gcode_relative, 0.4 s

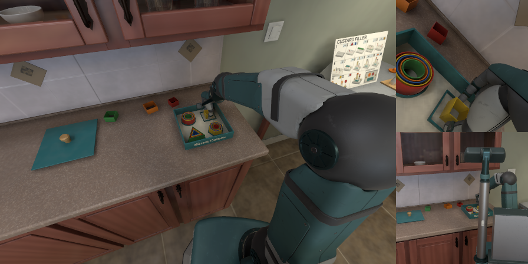R 544 194 943, 2 -4 -100, 91 41 0, 23, tips 15 20 124, 15 73 125, 6 43 74. Base. Head 6 50. Camera 17 181 1426, 64 7 -76, 11 -99 0

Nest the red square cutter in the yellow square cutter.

G91 G1 X4.7 Y11.0 Z33.7 A-0.2 B-0.5 C1.5 S24.7
M100 (thumb) -0.1 -2.0 0.0
M100 (index) 0.1 2.9 0.0
